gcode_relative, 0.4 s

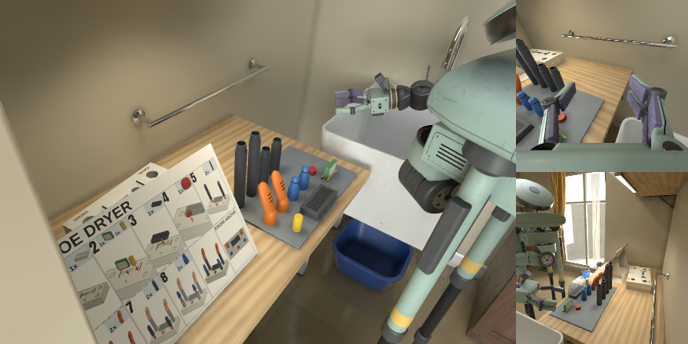R 651 -130 993, 65 72 -26, 74 -68 -3, 85. Base. Camera -68 702 1514, 64 -47 -61, -55 -83 6

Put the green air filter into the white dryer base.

G91 G1 X-16.1 Y14.1 Z-13.3 A-6.8 B5.6 C13.2 S31.7
